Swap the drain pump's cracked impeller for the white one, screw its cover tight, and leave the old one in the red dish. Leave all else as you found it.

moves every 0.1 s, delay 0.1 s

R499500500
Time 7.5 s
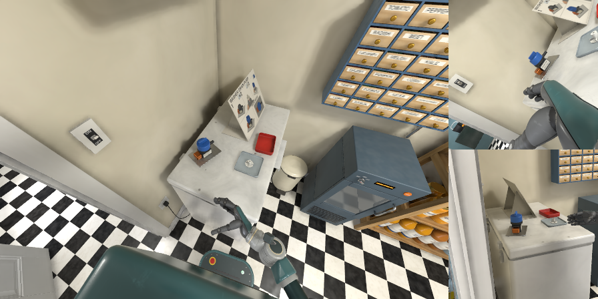C552 R493652289400502505505507600096t515488623i521606624m504606625r487607622l472604602e568629189 E517552

B500502504
B501508515
B502517530
B502527545
B502534558
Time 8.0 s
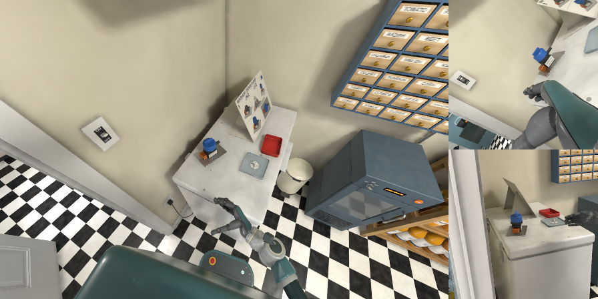C552 R492652289400502505505507600096t515488623i521606624m504606625r487607622l472604602e567629188 E517552

B502540568
B502543575
B501545578
B501545578
B501543574
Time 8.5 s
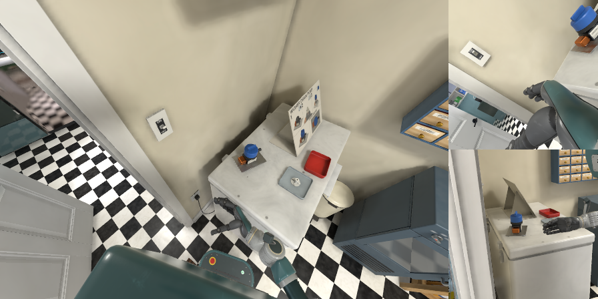C552 R493652289400502505505507600096t515488623i521606624m504606625r487607622l472604602e568629189 E517552

B502539567
B502533558
B502526546
B501517532
B500508516
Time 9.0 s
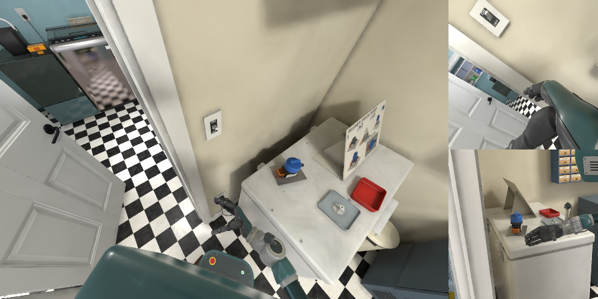C552 R493652289400502505505507600096t515488623i521606624m504606625r487607622l472604602e569629188 E517552

hold
hold
hold
hold
hold
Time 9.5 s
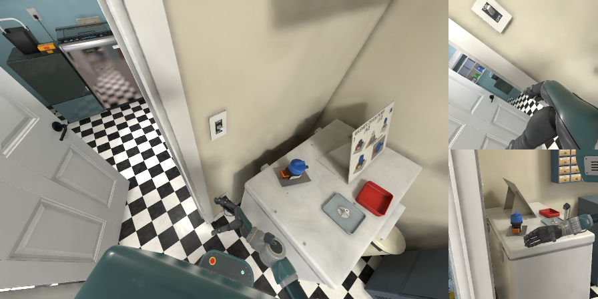C552 R493652289400502505505507600096t515488623i521606624m504606625r487607622l472604602e568629189 E517552

hold
hold
hold
R499501500
R499506500e500506500
R499514500e500514500
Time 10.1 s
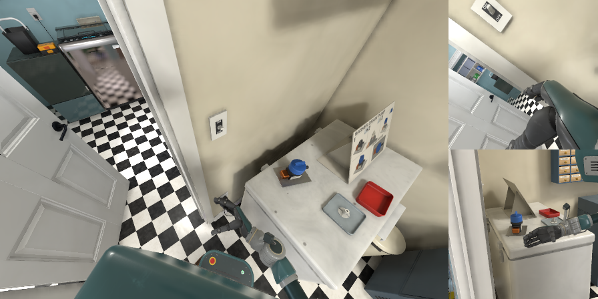C552 R493652289400502505505507600096t515488623i521606624m504606625r487607622l472604602e568629189 E517552

R499522500e500521500
R499527500e497524500
R499528500e497524500
R499525500e498523500
R499522500e500522500
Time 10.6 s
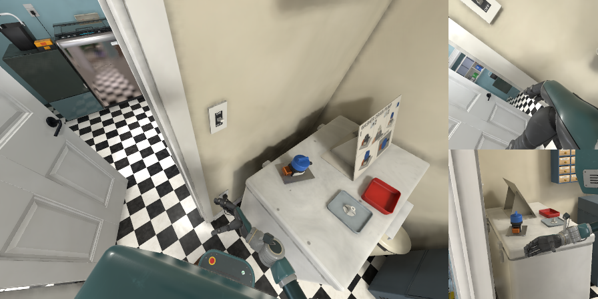C552 R493653289400502505505507600096t515488623i521606624m504606625r487607622l472604602e567629189 E517552

R499522500e500522500
R499520500e502521500
R499515500e505520500
R499507500e505512500
hold
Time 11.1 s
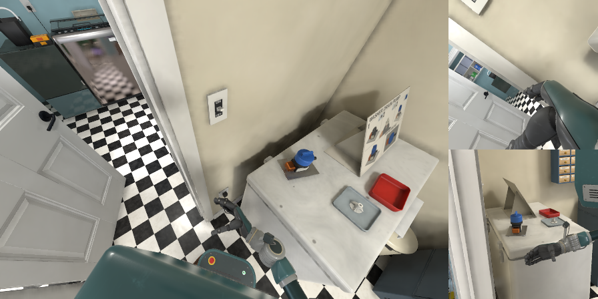C552 R493652289400502505505507600096t515488623i521606624m504606625r487607622l472604602e567628189 E517552

hold
hold
hold
E498500
E483499
E455499
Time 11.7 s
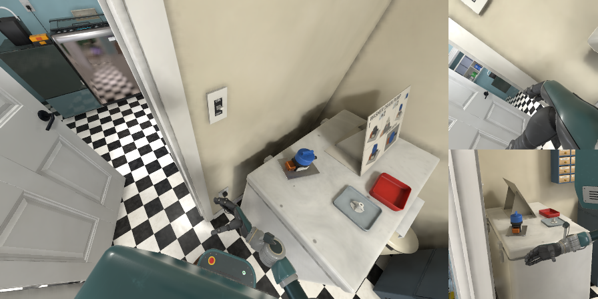C552 R493651289400502505505507600096t515488623i521606624m504606625r487607622l472604602e568629189 E516552

E420498
E388497
E365496
E356495
E362495
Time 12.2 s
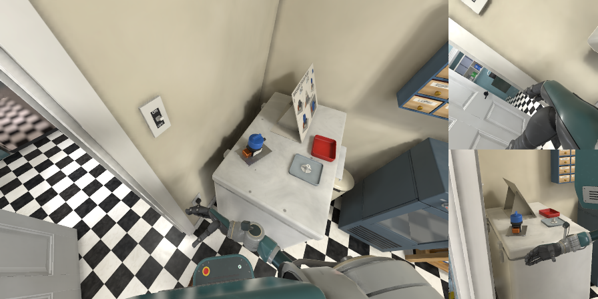C552 R468652279409502459459507591096t515488623i521606624m504606625r487607622l472604602e580629224 E489551

E383496
E417497
hold
hold
hold
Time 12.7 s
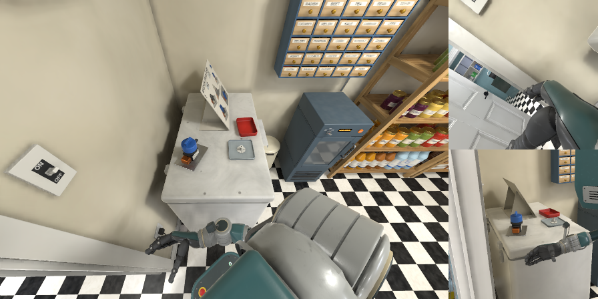C551 R449652257440502420420507560096t515488623i521606624m504606625r487607622l472604602e574629264 E460550

hold
hold
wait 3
R499500499501499500500
R499498499503497500500e498501505
R498497500505494500500e497501509
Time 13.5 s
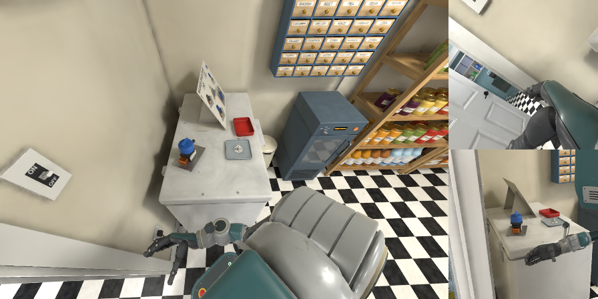C550 R449652256442504418419506558096t515488623i521606624m504606625r487607622l472604602e573629265 E460550

R498496501506491499500e495501514
R499496502508489498500e494501519
R500498503511487497500e493500523
R500500506514487495500e492500526
R501503511516487491500e491498530
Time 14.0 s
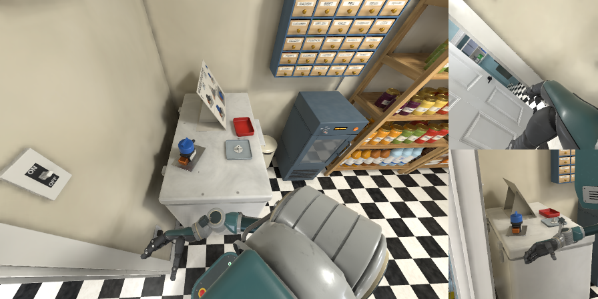C551 R449651258459520411409502542096t515488623i521606624m504606625r487607622l472604602e570630275 E460550

R502506517519488488500e490497532
R503509525521490486500e489494534
R503511535523493484500e489492536
R502511546526498481500e489490537
R502507557528504481500e489488537
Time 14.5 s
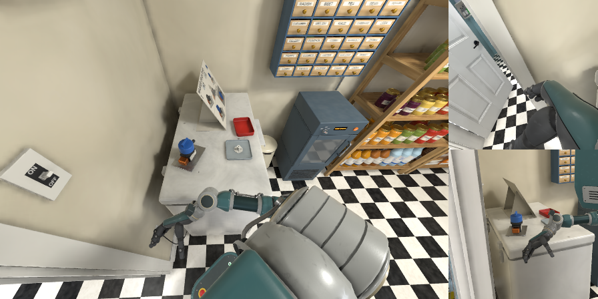C551 R451656270481554418405512530096t515488623i521606624m504606625r487607622l472604602e566628288 E460550

R501501567530509482500e490486536
R502493575530515483500e490484534
R501484581530520486500e490482532
R502474583530523490500e492481530
R504465583530526494500e493480528
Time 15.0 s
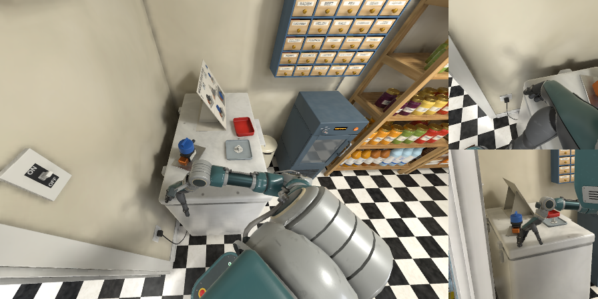C551 R453653313488593465424514563096t515488623i521606624m504606625r488606622l472604602e559619309 E460550

R505455576528527498500e495480526
R507449568526526502500e496481522
R508447559524524505500e497483519
R509449550521522507500e498484516
R509452540518519507500e498486513
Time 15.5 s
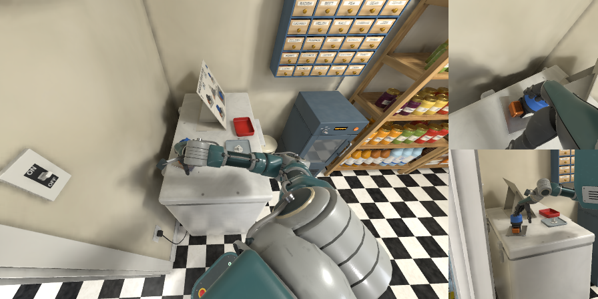C551 R456631347480598510456482588096t515488623i521606624m504606625r488607622l472604602e557611318 E460550

R508459530515516507500e499488510
R507468521512512506500e499491507
R505478513508508504500e501494505
R502488506
R500496500501501501500
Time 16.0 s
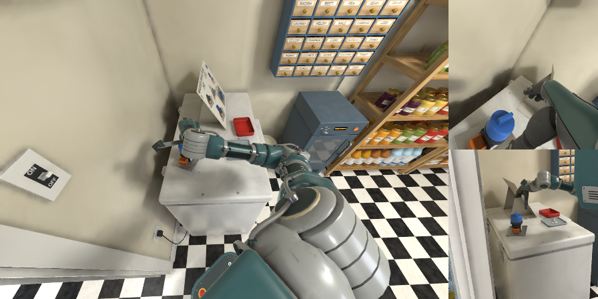C551 R460614361476591535479460589096t515488623i521606624m504606625r488607622l472604602e556606323 E460550

hold
R500500498
hold
R500500499500501500500
R499501499499504500500
R498502500498509500500
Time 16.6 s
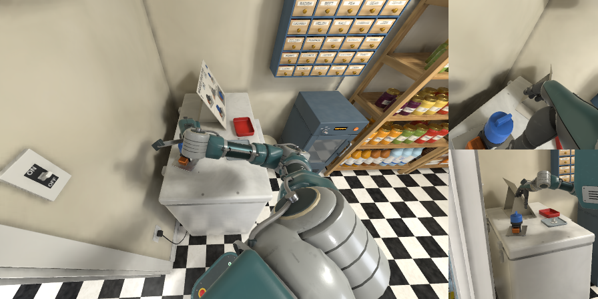C551 R460614361476590535481460590096t515488623i521606624m504606625r488607622l472604602e556606323 E460550

R497504502496515501500
R495506505494521501500t500501500i500499500m500499500r500499500l500499500
R494509506492527501500
R494509506492528501500t500503501i500499501r500499500l500499500e454510499
R496507504493523501500t500501500m500499500
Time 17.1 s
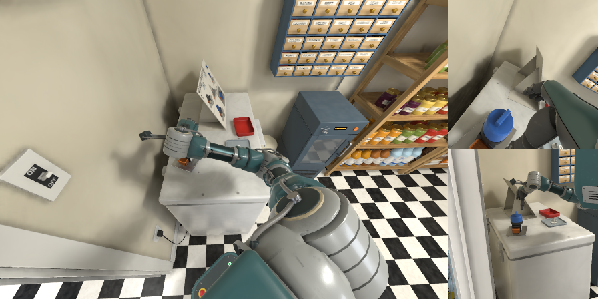C551 R458618364487594531518471594096t515489623i521605624m504606625r488606622l472603602e537613322 E460550

R498504503495518501500
R498503503496515501500t500499500
R495501503497514501500t500500501i500499500m500498500r500498500l500500501e461523474
R495503505495519502500t500500501i500501500m500499500r500499500e439536449
R496510505492527501500e421530438
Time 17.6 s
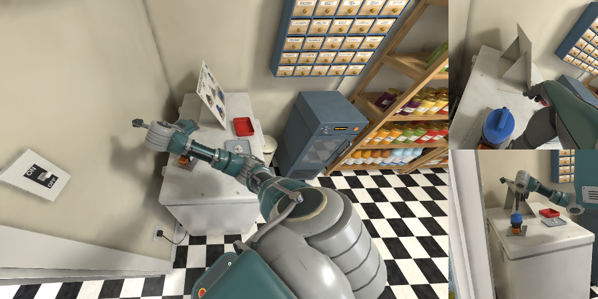C551 R456620366492596526546480587096t515490624i521600626m504604625r488604622l472603603e517621312 E460550

R497512508490533501500e418508448
R496512509490535501500e422488462
R497512510490536501500t500503501i500501500m500499500r500499500l500499500e430473476
R496511510490535501500t500501500e439461488
R496513508491532501500t500503501i500501500r500498500l500499501e452459499
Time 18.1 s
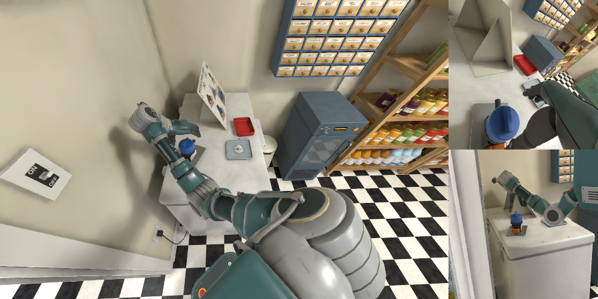C551 R456627371500600508588496548095t515492624i521602625m504603625r488604622l472602603e481614295 E460550

R496515506493527501500t500506501i500498500m500498500e468463507
R498520504495519501500t500501500m500499500r500497500l500499501e485476509
R499524501t500506501i500498500m500498500l500498501e499493508
R500525499500503500500t500499499i500504499m500498500l501500500e507504505
R501521499t500505499i500500498m500492500r500494500l500497502e508506504
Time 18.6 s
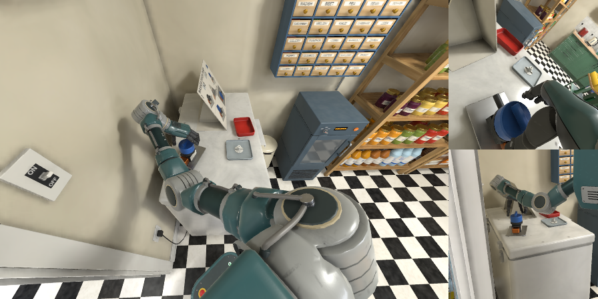C551 R454638372501600500598499521086t515497625i521597627m504601625r488601622l472600604e474606297 E460550

R500512499t500509499i500496498m500488500r500489500l500493503e505503504
Rt499511500i500492499m500488500r500488500l500492504
Rt500512500i500490500m500488500r500488500l500493503
Rt499500500i500488500m500488500r500488500l500492502
Rt500499500i500488500m500501500r500488500l500488501
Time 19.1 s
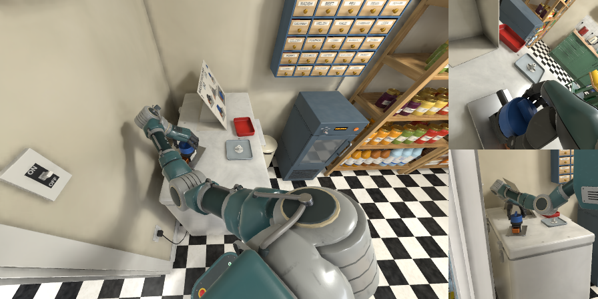C551 R454641372500600501598499521069t515504624i521589625m504588625r488586622l472592608e475607298 E460550

Rt500513500i500497500m500498499r500501500l500496500
Rt501529498i500494500m500497499r500504500
R499500498500499500500t502540495i500488500m500492499l500503500
R501502499500497500500t502535495i500485500m500491499
R502503499500493500500i500482499m500488499r500496500l500499500e509508502
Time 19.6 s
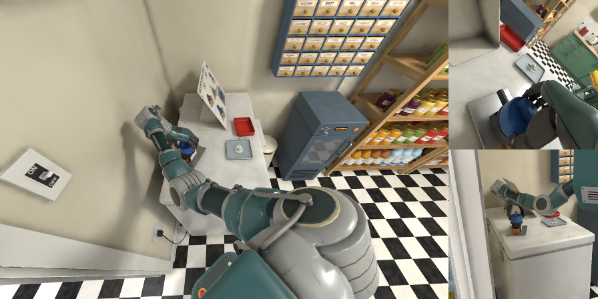C551 R454641372500600500598500522067t516507625i521590625m504589625r488583622l472586609e475607298 E460550

R502503499500488500500i500481499e515513502
R502503500500482500500t499532495e520518502
R501503500500477500500t497533494i500481499r500501500e525520503
R501503500500473499500t495533494m502489499r500503500e533523506
R501503500500468499500e541523510
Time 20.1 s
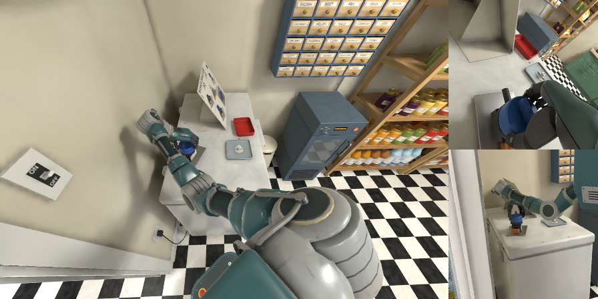C550 R454641373500600501588499547066t519507625i520589625m502588625r487581622l472585609e483614299 E460550

R501503499499460500500t495533495r500499500e548524510
R501502498499451500500r500496499
R502502498499444499500e555522503
R502501498500441499500t500534495r500499500e563513513
R502501497500441499500r500502500
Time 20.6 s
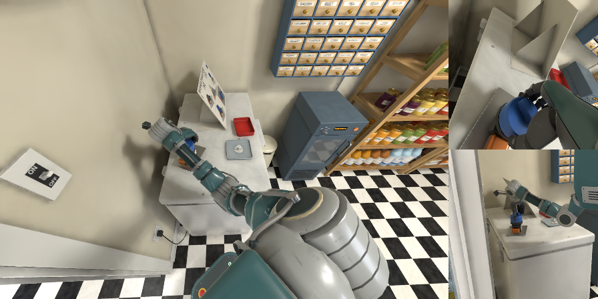C551 R454641373501600500519499598066t514506624i521588625m504588625r487581621l472585609e511626304 E460550

R502501497499441500500e559499517
R502501498499442500500i499483499r500499500
R502501498500442500500t501533495r500496500
R502501498500442500500
R502501498499442500500i499482499r500499500
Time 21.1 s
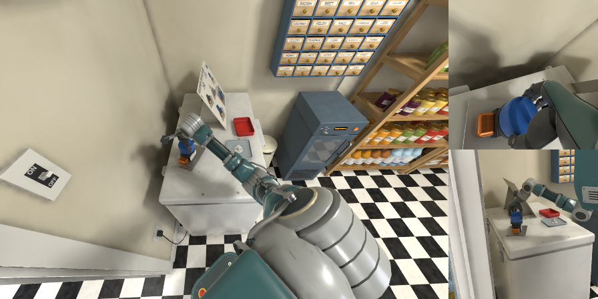C551 R454640372501600501434500575066t514507624i521589625m504589625r487581621l472585609e532624310 E460550

R502501498499442500500
R502501499499442500500e497475525
R502501499499442499500
R502501499499441499500
R501501499499441499500
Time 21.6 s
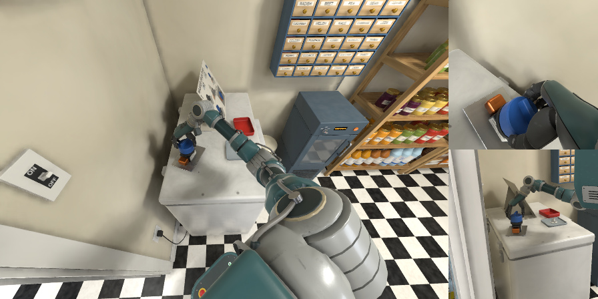C551 R454640372500600501403501475066t514507624i521589625m504589625r487582621l472585609e532609325 E460550

R501501499499442499500
R501501499500447499500t500517499i500491500m500493499
R501500499500455499500t500501500i500501500m500500501r500501500
R501500499500469499500t500499500m500501500l500501500
R501500499500485499500t500499500i500502500m500502500r500502500l500502500
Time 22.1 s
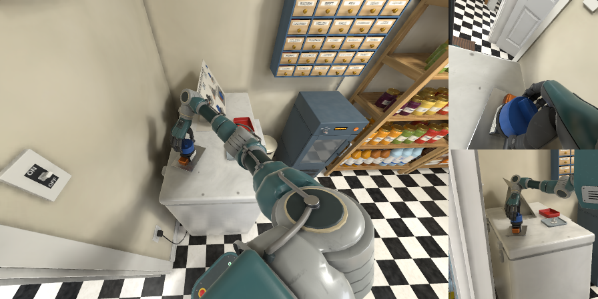C551 R454640372500600500453500412070t515505624i521591625m504590626r487582621l472585609e513593333 E460550

Rt499499500i500502500m500502500r500503500l500503500
Rt499498500i500502500m500503500r500503500l500503500
Rt500491500i500506500m500508500r500513500l500510497
Rt500490500i500507501m500509500r500513500l500511496
R500499497t501493500i500505500m500505500r501511500l500508497
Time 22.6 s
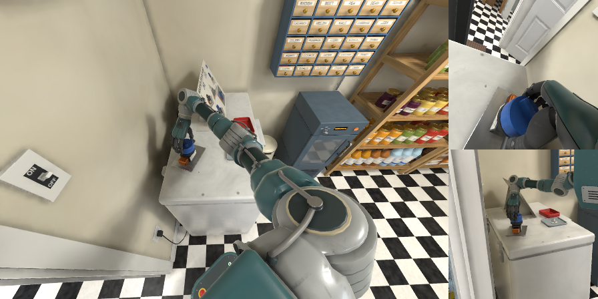C551 R454641372500600500456500410081t514500625i521596625m504597626r487591622l472593608e512592333 E460550

R500499496i500499500m501500500l500502499
R500499496i500498500l501500500
Rm500498500
Rl500501500
hold
R500499498500502500500t500501500
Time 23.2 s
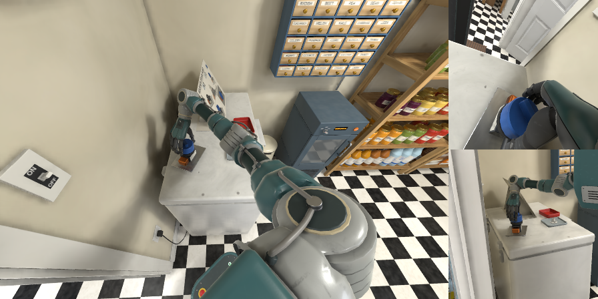C551 R454641372500600500456501410087t515495624i521598626m504598626r488598622l472599605e512593333 E460550

R500499498500514500500
R501499497500529500500
R502500497501546500500
R501500496501556501500
R500500496501562501500
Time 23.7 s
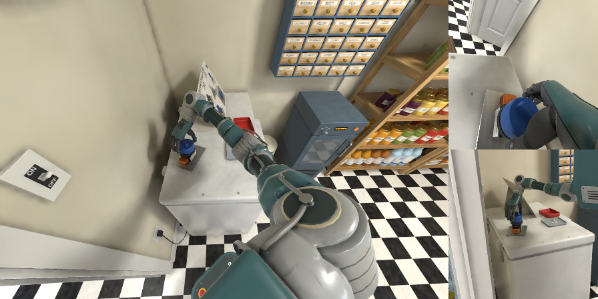C551 R455640372501600501420501440086t515496624i521598626m504598626r488598622l472598606e522601330 E460550

R499500496500563501500
R497500497501563501500e526529474
R497500498501562501500
R496499498501562501500e496526474
R497499499501563501500e480523475
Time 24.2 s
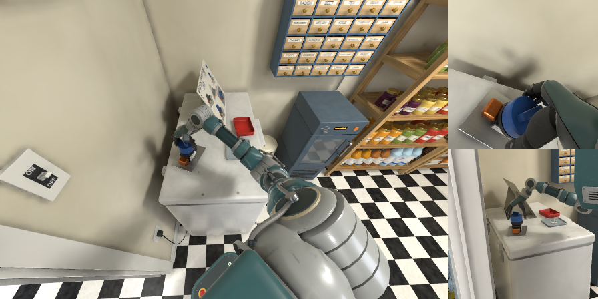C551 R454640371501600500410501543086t515496624i521598626m504598626r488599622l472598606e539616318 E460550

R497499499501563500500
R498500500501563500500
R498499501501563499500
R498499501501563499500
R499499501501563499500
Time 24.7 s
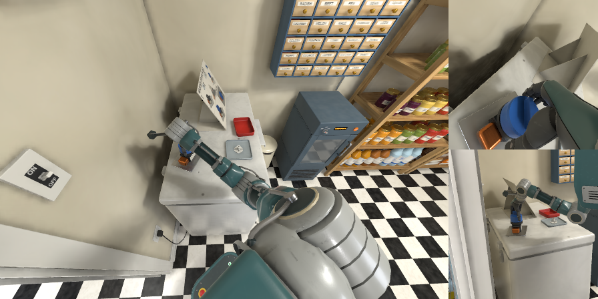C551 R453641372499600500498500600086t515496624i521598626m504598626r488599622l472598606e522625307 E460550

R499499501501562499500
R500498501500559499500
R501497502500556499500l500499500e437471493
R502498501500550499500t500506500i500495500m500494500r500494500l500495502e436468486
R500499497500543499500t500512500i500489500m500489500r500489500l500490503e442464487
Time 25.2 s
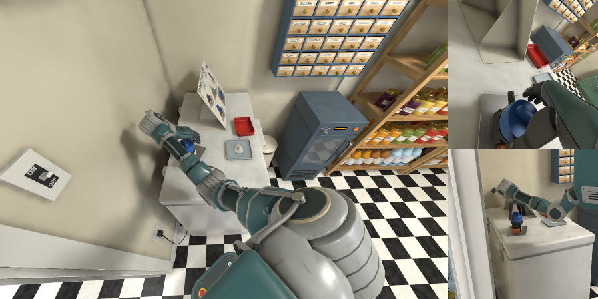C551 R454640374499600501585501553086t515496624i521598626m504598626r488598622l473596607e493618304 E460550

R499500496500529498500i500489500m500488500r500488500l500487502e462469495
R499499496500513498500t500498500i500489500m500488500r500488500l500489500e482483500
R500499498500494499500i500494500m500500499r500488500e502503500
R499499498500477500500t501510500i500498500m500499499r500498500l499505499e520520499
R497499497500460500500t501522499i500495500m500497499e542532505
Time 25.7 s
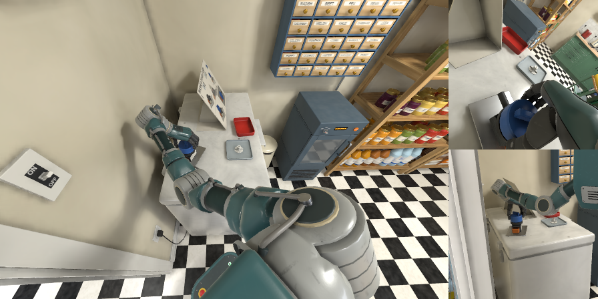C551 R455641373500600501596500529071t515500624i521585626m504587625r488580622l473579609e478608300 E460550

R497500496499447499500t501528498i500491500m500495500l500505500e558536509
R498500495499439499500t500523499i500488500m501493500r500497500e561533506
R499500495499436499500t499523498i499485499m501490499r500494499l500498500e558527502
R499500495500436499500i499485499e564517510
R500501494500436499500t498522498r500494499e566508516
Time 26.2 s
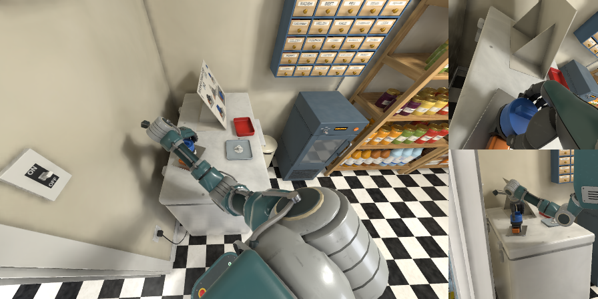C551 R453640373501600501531499595066t517506625i521587626m504588625r487582622l472584609e503624301 E460550

R500501494499436500500e562500518
R501501493498437500500
R502501493499437500500
R503501494499437500500
R504501494499437500500
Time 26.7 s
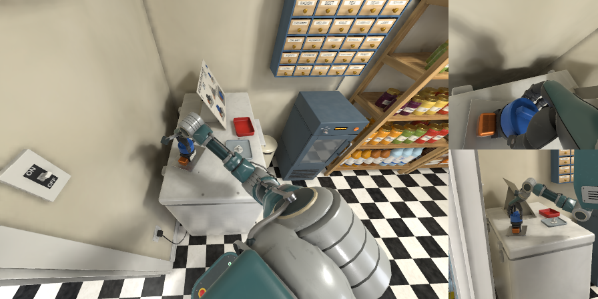C551 R453640371501600501429500571066t515506624i521587625m503589625r487583621l472584609e532624310 E460550

R504501495498437499500e508474527
R504501497498437499500e490473527
R504501498498437499500e476471527
R505501498499437499500
R504501499499436499500i500487499m501491499r502495500
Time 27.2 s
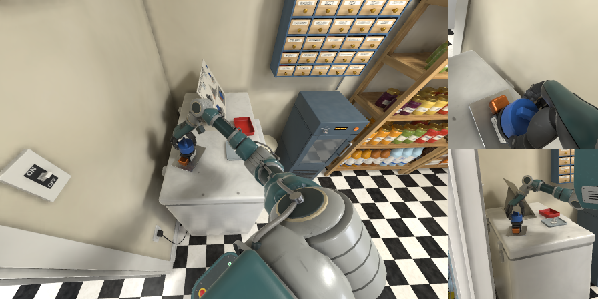C551 R454640371500600501405501470066t514505624i521586625m503588625r487582621l472584609e534611323 E460550

R504501500499442499500t501511500i500494500m500496500r501498500
R503500500499452499500t500501500i500501500m500501500r500501500
R503500499499469498500t499500500i500502500m500502500r499502500l500501500
R502500499500485498500t500499500i500502500m500502500r499502500l500502500
R501499498500496499500t500499500i500502500m500502500r500503500l500503500
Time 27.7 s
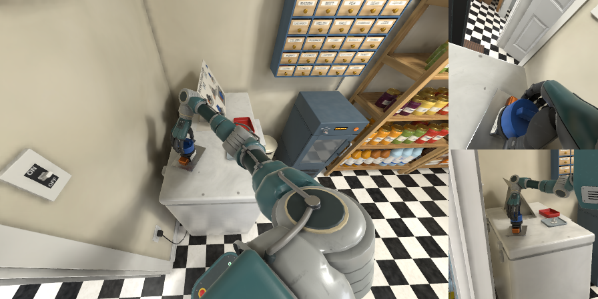C551 R456640371500600500456500410070t514503624i521587625m503589625r486584621l472584609e515595333 E460550

R501499498t500497500i500504500m500503500r500504500l500503500
Rt500493500i500509500m500509500r501513500l501508498
Rt501493500m501507500l501509497
Rt501496500r501509500
Ri500502500
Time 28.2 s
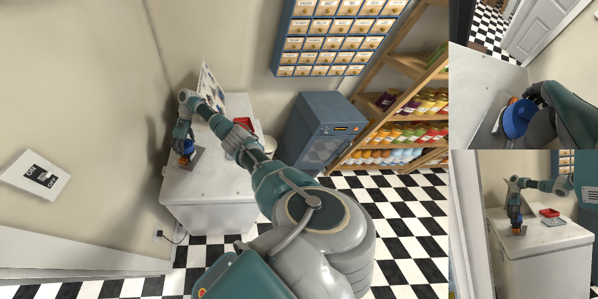C551 R456640371500600500457500410086t514496624i521597625m504598625r487596621l473594607e513594333 E460550

R499499498501511500500l500501500
R499499497501525500500
R500500496500541500500
R499500496500554501500l499502499
R498500496501561501500
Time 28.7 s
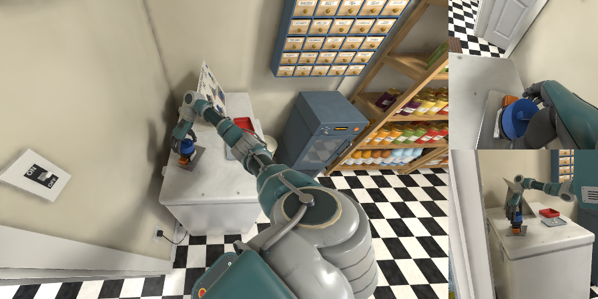C551 R455640371501600500424501435087t515496624i521598625m504598625r487598622l473596606e522600330 E460550

R497499497501563501500
R496499497501563501500
R496499498501562501500e514526474
R496499499501562501500e499526474
R496499500501563501500e483524475
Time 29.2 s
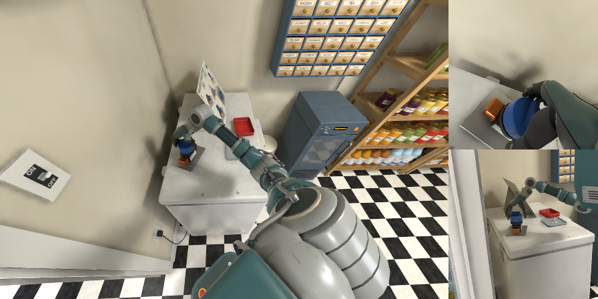C551 R453640371501600500412501547087t515496624i521598625m504598625r487598621l472598605e538619316 E460550

R497499501501563500500e470521477
R497499502501563500500
R498499502501563500500
R499499502501563499500
R500499501501563499500
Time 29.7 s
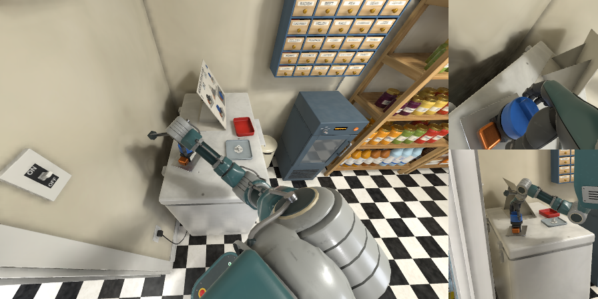C551 R453640372499600500491500600087t515496624i521598625m504598625r487598621l472598605e523625307 E460550

R500499501501563499500e440484497
R500499501500560499500
R501497502500557499500e439472495
R502497501500552499500t500505500i500495500m500494500r500495500l501485504e434469486
R501498498500545499500t500511500i500489500m500489500r500490500l501480504e438465485
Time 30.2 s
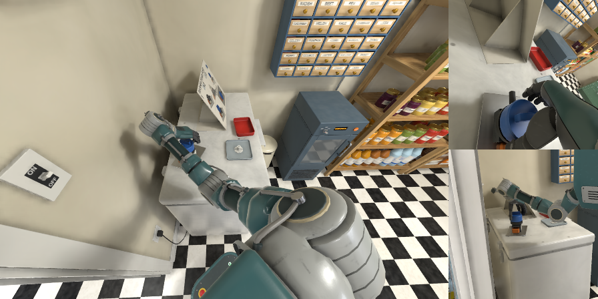C551 R454640374499600501587501550085t515497624i521597625m504597625r487597621l472595606e488615302 E460550

R500500495499534498500t500513500i500488500m500487501r500488500l500482503e455467492
R499499496500518498500t500501500i500488500m500488500r500488500l500494500e476478498
R500499498500500499500t501497500i500488500m500496500r500488500l500497500e497496500
R499499498500482500500t501509500i500497500m500499499r500497500l500506500e516515499
R497499497500465500500t501522500i500496500m500499500e535529503
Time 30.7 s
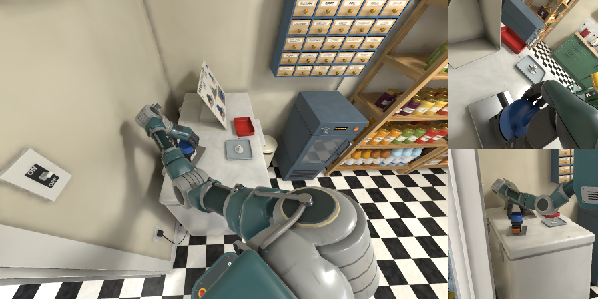C551 R455640374500600500595500531069t515500624i521584626m504586625r487580622l472579609e479610299 E460550

R496499496500450499500t501531498i500493500m500497500e554536508
R497500495500441499500t501526499i500489500m500494500e560535506
R499500495499437499500t500524498i500486499m500491499r500495500e559530502
R499500495499436499500l500499500e562521508
R499501495500436499500i499485499e566511515
